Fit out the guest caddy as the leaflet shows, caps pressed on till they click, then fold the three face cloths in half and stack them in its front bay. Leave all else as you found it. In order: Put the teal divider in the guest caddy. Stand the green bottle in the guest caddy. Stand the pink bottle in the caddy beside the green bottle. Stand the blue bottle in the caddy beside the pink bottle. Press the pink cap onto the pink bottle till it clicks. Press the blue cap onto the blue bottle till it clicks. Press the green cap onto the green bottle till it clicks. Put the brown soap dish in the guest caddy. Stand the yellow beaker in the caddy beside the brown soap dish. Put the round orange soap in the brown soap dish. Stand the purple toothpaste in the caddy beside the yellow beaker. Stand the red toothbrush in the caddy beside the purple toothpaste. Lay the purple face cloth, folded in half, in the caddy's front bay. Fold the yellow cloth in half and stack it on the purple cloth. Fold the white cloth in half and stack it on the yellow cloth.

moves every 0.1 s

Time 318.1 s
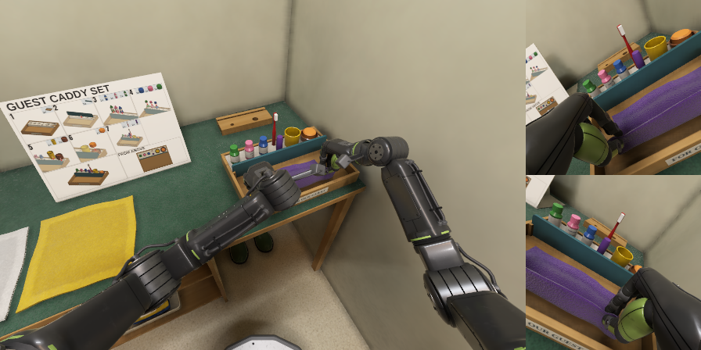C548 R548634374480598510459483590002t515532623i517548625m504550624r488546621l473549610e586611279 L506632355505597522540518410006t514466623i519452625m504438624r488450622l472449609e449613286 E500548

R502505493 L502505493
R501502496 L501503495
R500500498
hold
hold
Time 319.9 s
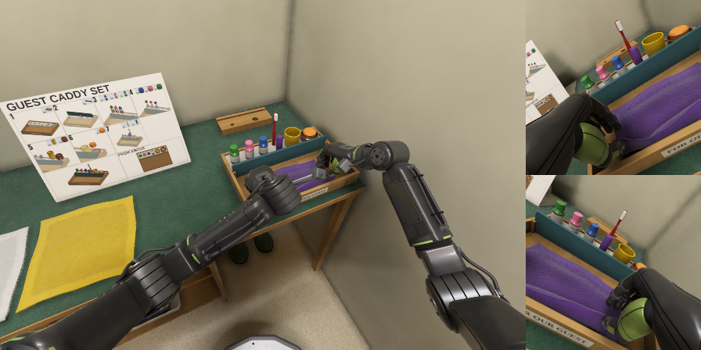C548 R548636373480598510459483590018t515530624i520563626m504563625r487564622l472564610e587612277 L506634353506598521540517410019t515470624i521438626m504435625r487437622l472436609e449615285 E500548

Rt500499501i501502500r500501499 Lt500502500
Rr500501500l500502500
Rt500501500i500499500 Li500501500l500499500
hold
hold
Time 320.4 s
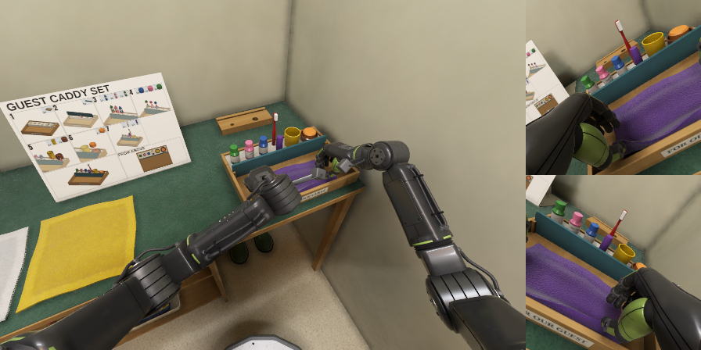C548 R548635373480598510459483590021t515529624i521565625m504565626r487566622l473568609e587612277 L506634353506598521540517410022t515472624i521435625m504434625r487434622l473432609e449615285 E500548

hold
R499495499499500499500t500496500i500504500m500504500r500504500l500504500 L499496500499500500500t500504500i500496500m500496500r500496500l500496500
R499492500497500499500 L499492500498500499500
R499488501496500498500t500496500 L498488501497500498500m500497500
R498486501496500498500 L498486501496500498500
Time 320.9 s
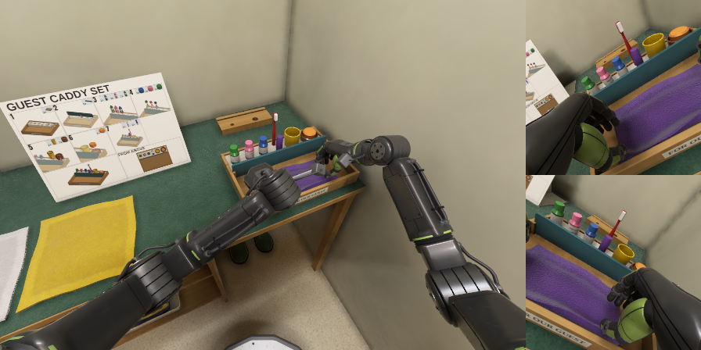C548 R548634373481598507459486590028t515526624i521568625m504569626r487569622l473571609e587610280 L506632354507598519540515410029t515475624i521432625m504431625r487431622l473429609e449614286 E500548

R498485501496501498500 L499485501496500498500
R498486500496501498500 L499485501496500498500
R498487500496500498500 L499487501496501498500
R499489500 L498490501497500498500
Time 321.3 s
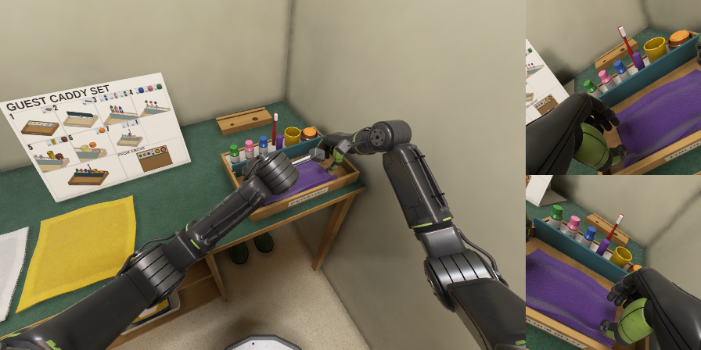C548 R548628373484599501460493591030t515524624i521569625m504569626r487570622l473572609e586606285 L506626354510599513541508409030t515476624i521431625m504431625r487430622l473428609e451611288 E500548

R499494500498500499500
L499498499
hold
hold
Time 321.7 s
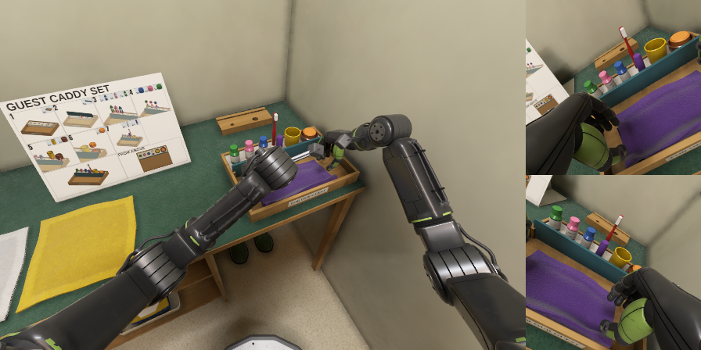C548 R548626374485599499459495591030t515524624i521569625m504569626r487570622l473572609e586605286 L506625355511599511541506409030t515476624i521431625m504431625r487430622l473428609e451611289 E500548

R498501502t500499500i500501500m500501500r500501500l500501500 L498500502499500500500t500501500i500499500m500499500r500499500l500499500
R496503506 L496503506
R494506512498500499500l500501500 L494506512498500499500
R492508516497500498500 L492509517497500498500
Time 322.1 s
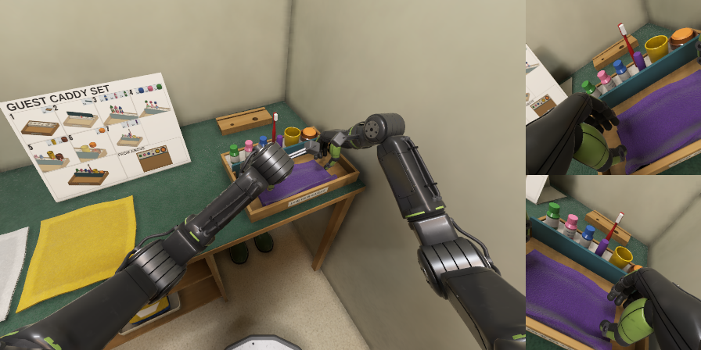C548 R547629378486599496459498591031t515523624i521570625m504570626r487571622l473572609e584604288 L504627359511599508541503409032t515477624i521430625m504430625r487429622l473428609e451610290 E500548

R491510519497499498500 L491510520497500498500
R491511518497499498500 L492511519497500498500e497493508
R493512516498500499500 L493512516497500499500
R494513513498501499500 L493513513497500499500
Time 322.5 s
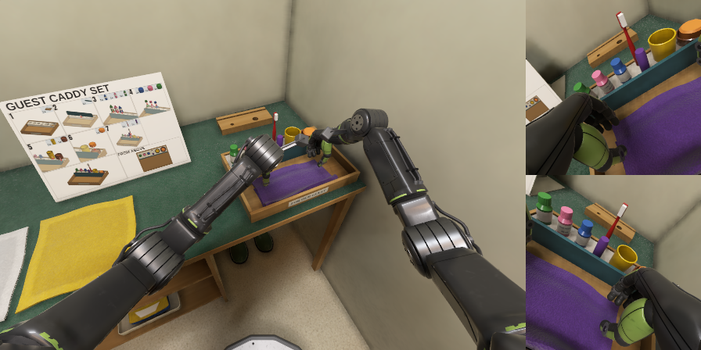C548 R544634385488599492459503591032t515523624i521570625m504570626r487571622l473573609e578599295 L501633366513599503541497409032t515477624i521430625m504430625r487429622l473428609e450607292 E500548

R495513509 L495513509
R496512506499500499500 L496513506499500499500
R497510503 L497511503
R498507502500500499500 L498508502
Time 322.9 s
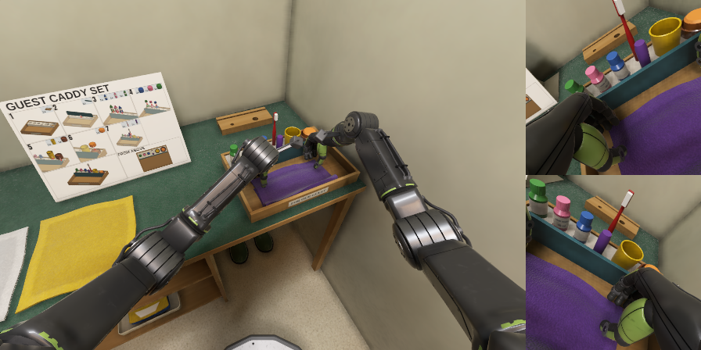C548 R543640388489599490459505591032t515523624i521570625m504570626r487571622l473573609e573597298 L500638369514599501541495409032t515477624i521430625m504430625r487429622l473428609e450607292 E500548

R499504500 L499504500
R499500499
L499499499
hold
hold
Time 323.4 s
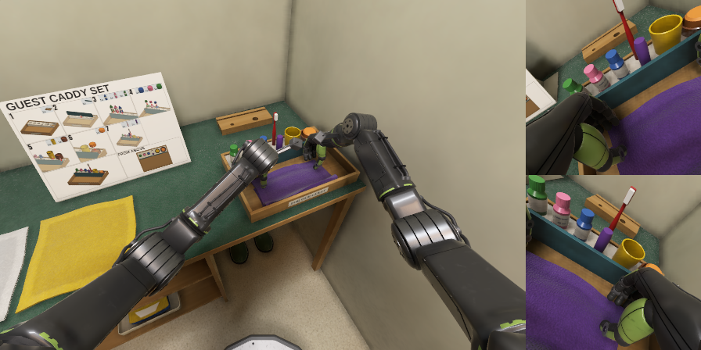C548 R543641388490599490459505591032t515523624i521570625m504570626r487571622l473573609e573597298 L500639369514599501541495409032t515477624i521430625m504430625r487429622l473428609e450608292 E500548

hold
R499501499 L500501499
R500505498 L502505500
R500508498 L503508500500500499500
R500509498 L503508500
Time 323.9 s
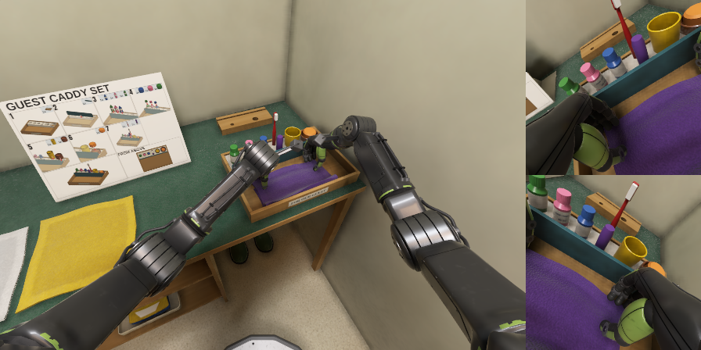C548 R543643388490599490459505591032t515523624i521570625m504570626r487571622l473573609e573598298 L501641370515599501541495409032t515477624i521430625m504430625r487429622l473428609e451608291 E500548

R499507499 L502506500
R499505499 L501504500
R500504498 L500503499
R500503498499500500500m500501500
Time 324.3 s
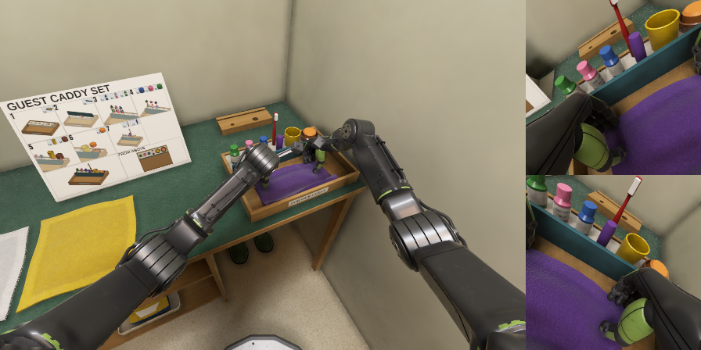C548 R543645388489599491459504591032t514523624i521570625m504570625r487571622l473573609e572598298 L502643371515599501541495409032t514477624i521430625m504430625r487429622l473428609e452608292 E500548

Rt501500500 L500503499499499500500m500499501
Lt501500500
Rt501501500
R499503498 Lt502500501i500499501r501500500
L500502499m500498502
Rm500501501
Rr501501500
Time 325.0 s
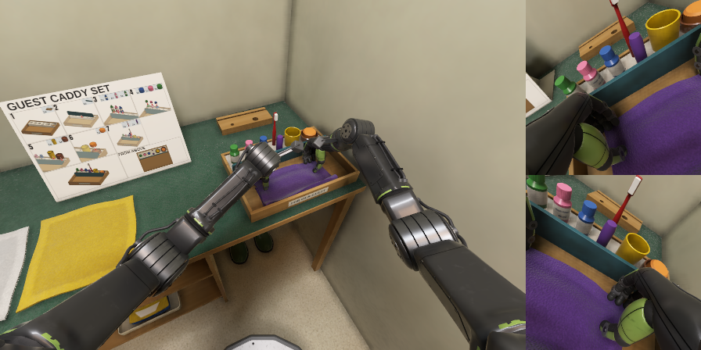C548 R543645388489599490459505591032t515523624i521570625m504570625r487571622l473573609e572598299 L502643371515599501541495409032t515477625i521430626m504430625r488429622l473428609e452608292 E500548

Rt502501500 Lr499500500
Rm500502501 Lm501497501
Rt501505500i500495500m500496500r500495500l500495500 Lt500493499i500507499m500505500r500505500l500505500
Rt500505500 Lr500505500
R500503498i500495500m500496500l500495500 Li500507500m500505500r500505500l500505500
Rt500505500i500495500m500496501r500495500l500495500 L499502498t500495500i500505500m500505500r500505500l500505500
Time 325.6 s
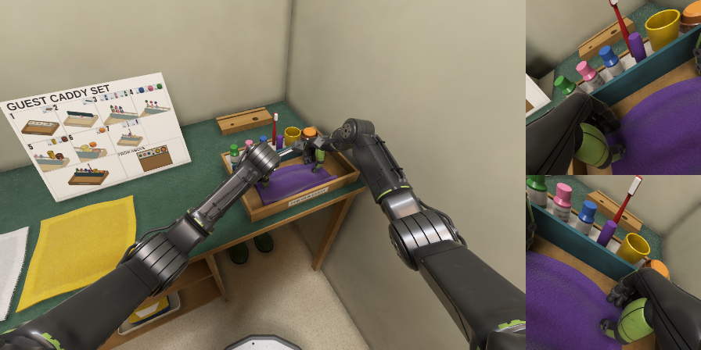C548 R543645388489599490459505591025t515526625i521565625m504566625r488567622l473568609e572598299 L502643371515599501541495409021t515472624i521436625m504436625r487434622l473432609e452608292 E500548

Rt500505500i500495500m500496501r500495500l500495500 Li500505500m500504500r500505500l500505500
Rt499505500i500494500m500496501r500495500l500495500 Lt500496500i500506500m500504500r500505500l500505500
Rt499506500i500494500m500495500r500495500l500495500 L498503499t500495500i500505500m500504501r500505500l500506500
Rt499506500i500494500m500495500r500495500l500495500 L498503499500500500500t500494500i500506500m500504501r500505500l500506500
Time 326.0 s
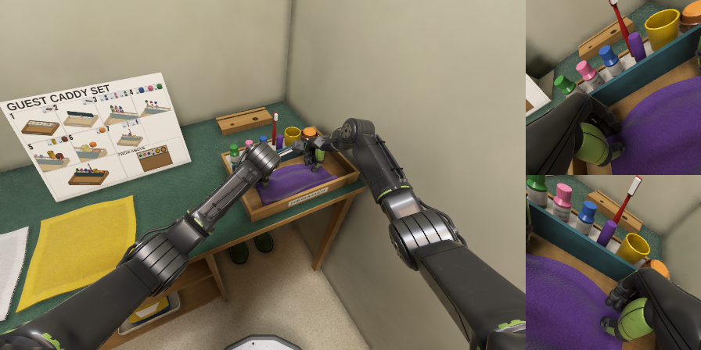C548 R543645388489599490459505591016t515529625i521559626m504561625r488561622l473562609e572598299 L502643371515599501541495409013t515470625i521442626m504441625r487440622l472438609e452608292 E500548

Rt500507500i500494500m500495500r500495500l500495500 Lt500494500i500506500m500504501r500505500l500506500
Rt500508499i500494499m500495500r500495500l500495500 Lt500492499i500506500m500505500r500505500l500506500
Rt500508499i500493499m500495500r500495500l500495500 Lt500493499i500507499m500505500r500505500l500506500
Rt499504499i500494499m500495500r500495500l500495500 Lt500497499i500507498m500506500r500505500l500506500
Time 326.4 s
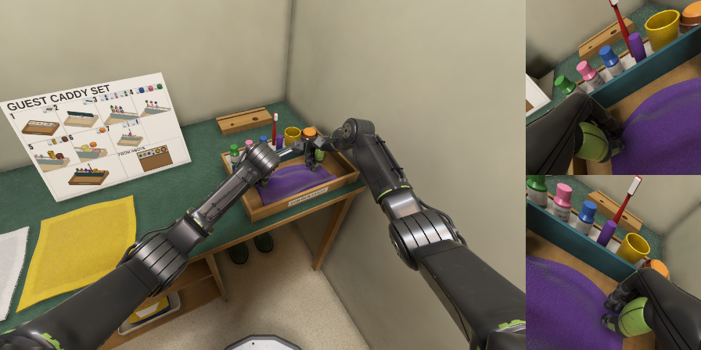C548 R543645388489599490459505591006t515533625i521553626m504555625r488555622l473556609e572598299 L502643371515599501541495409005t515467626i521448626m504445626r487446622l472446610e452608292 E500548

R500503499i500494499m500495500r500495500l500495500 Lm500506500r500505500l500505500
Ri499494498m500495500r500495500l500495500 Lm500506500r500506500
R500502498t500504499m500495500r500495500 L499503498t500490498i499504499m500502499
Rt500510498m500499500 Lt501481495i499507497m500502497
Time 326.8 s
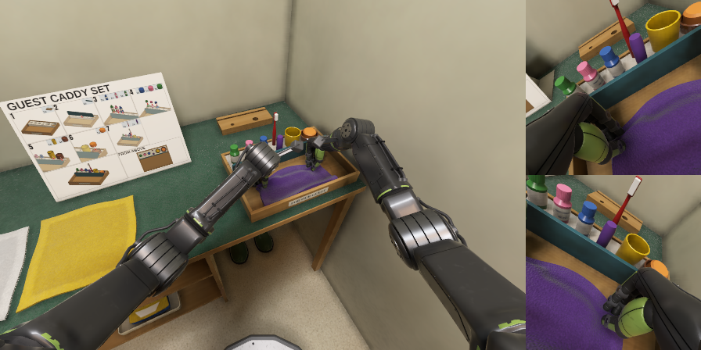C548 R543645388489599490459505591002t515532626i521550625m504549626r488549622l472550609e572598299 L502642371515599501541495409004t515469626i522450626m504450626r487452622l472451610e452608292 E500548

R501503498t501517495i499493498m500499498 Lt502474491i498512495m500504496
Rt502525492i499489496m500497497 Lt502473491i498512495m501506497
Rt503526491i499488495m500496497
Lt502474491
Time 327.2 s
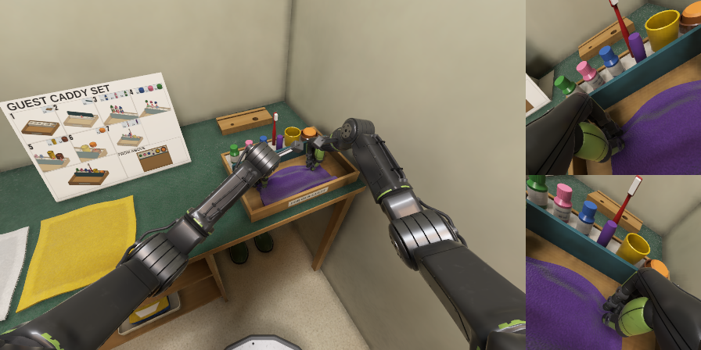C548 R543645388489599490459505591000t515534625i522550626m504550625r488547622l473549609e572598299 L502643371515599501541495409002t515466625i520451625m504448625r487453622l472451610e452608292 E500548

Ri497487495m501495498
Rt502524491 Li500512495
hold
Ri500485494
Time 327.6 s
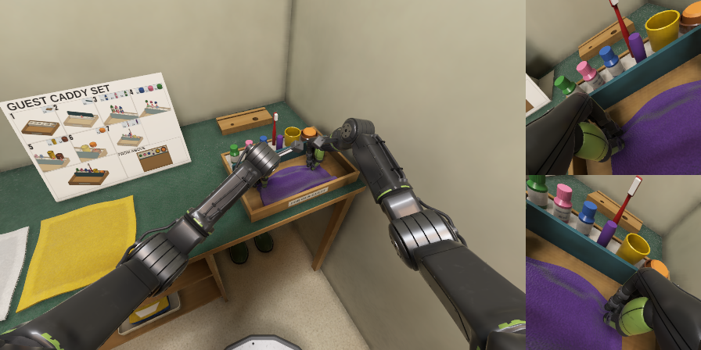C548 R543645388489599490459505591000t513536625i519551626m504550625r488547622l473549609e572598299 L502643371515599501541495409001t515466625i521451625m505448626r487453622l472451610e452608292 E500548

hold
hold
hold
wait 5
R500500498t503524491 L499501498
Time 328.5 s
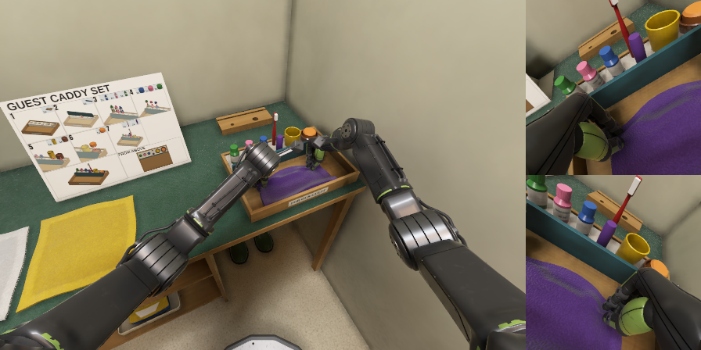C548 R543645388489599490459505591000t514536625i523550626m504550625r488547622l473549609e572598299 L502643371515599501541495409001t515465625i521449626m505448626r487453622l472451610e452608292 E500548

R501497498501500500500 L499498498501500501500e496497503
R501494498 L499495499e494495505
R501491498501501500500 L499492498501500501500e494495505
R500489498502501501500 L499490498e497496504
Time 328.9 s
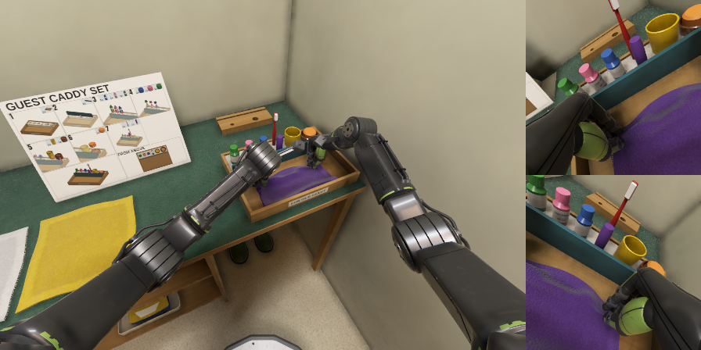C548 R543642387489599491459504591000t514536625i523550626m504550625r488547622l473549609e573598297 L502641370514599502541496409001t515465625i521449626m505448626r487453622l472451610e450606293 E500548

R500489498502500501500 L499489498502500500500e499497503
R500489499 L500489498502500500500
R500489499501500500500 L500490499501500501500
R500490499 L500491499501500501500
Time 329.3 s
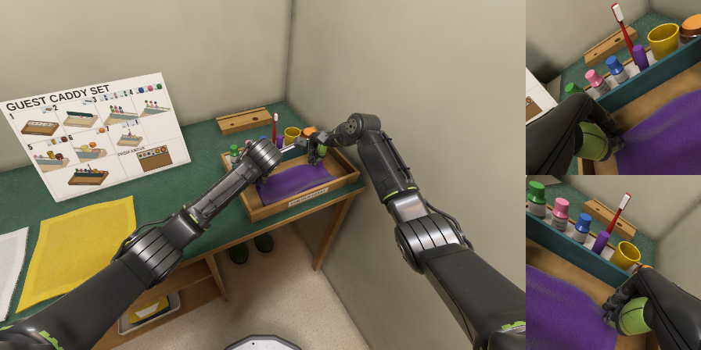C548 R543638388488599493459502591000t514536625i523550626m504550625r488547622l473549609e574598297 L502637370513599504541499409001t515465625i521449626m505448626r487453622l472451610e450606294 E500548

R500492499501500501500 L500493499
R499494499 L499496499501500500500
R499497498501500500500 L499497499
hold
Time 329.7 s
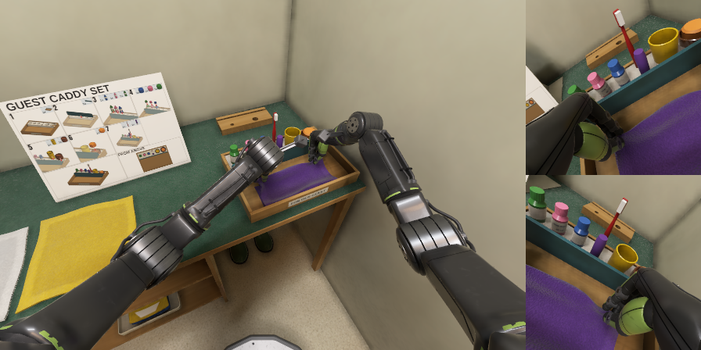C548 R543637388487599494459500591000t514536625i523550626m504550625r488547622l473549609e575599296 L502635370513599505541500409001t515465625i521449626m505448626r487453622l472451610e450606294 E500548

hold
R499499499
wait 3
R499494499 L499495499
R499490500501500500500 L499490500501500501500
R499485500502500501500 L499485500502500501500
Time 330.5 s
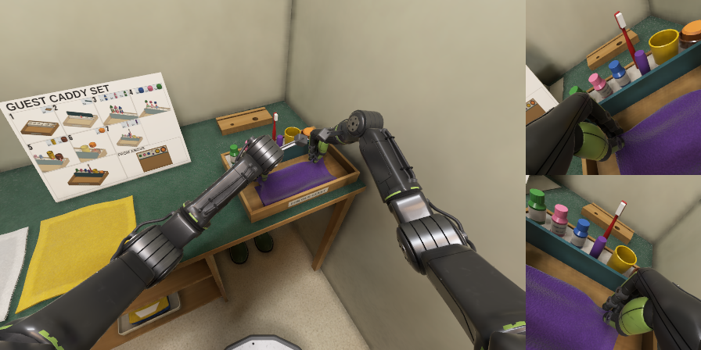C548 R543636388487599494459500591000t514536625i523550626m504550625r488547622l473549609e575598296 L502634370513599505541500409001t515465625i521449626m505448626r487453622l472451610e450605294 E500548

R499483500502500501500 L499483500503500501500
R499482500503499501500 L498482500503499501500
R498482500503499501500 L498482500502499501500
R498482500502500501500m500494497 L499481500502500501500
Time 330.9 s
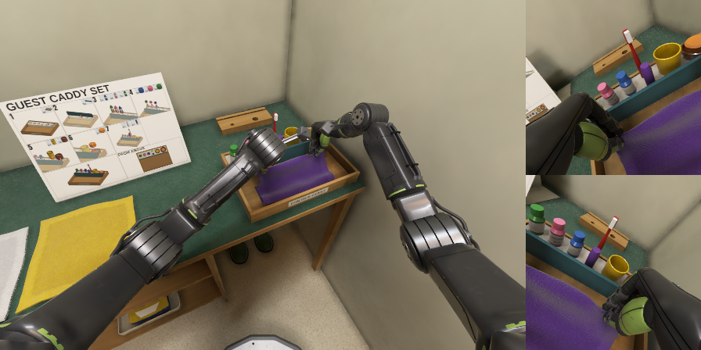C548 R543628389486599498459495591000t514536625i523550626m504550625r488547622l473549609e577598297 L501627370511599509542504409001t515465625i521449626m505448626r487453622l472451610e450603296 E500548

R499481500502500501500 L499481500503500501500
R499482500502500501500 L499482500503500501500
R498481500503499501500 L499482500502500501500
R498481500503499501500 L498482500502500501500
